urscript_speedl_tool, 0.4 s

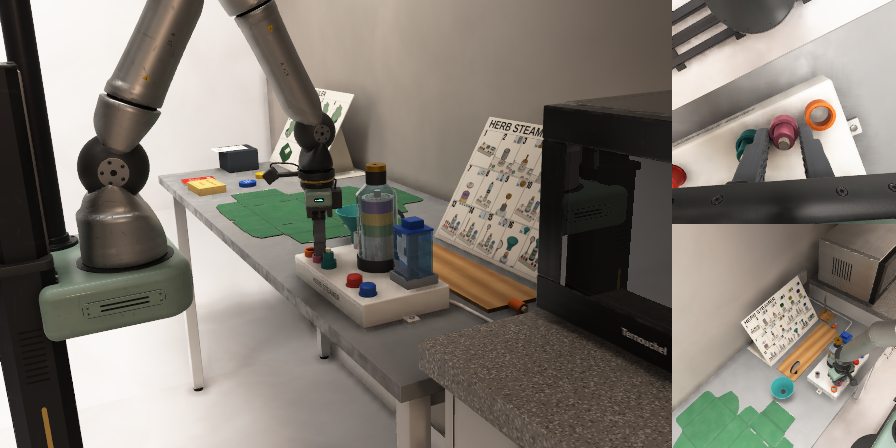R -49 417 1290, -1 100 0, -8 0 100, 30. Base. Camera 491, -1 28 96, 100 4 0

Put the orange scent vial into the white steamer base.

speedl(in_tool([-0.008, -0.024, -0.114, 0.00, -0.01, -0.11]), a=5)
rq_move(187)
set_base([0.000, 0.000, 0.000])
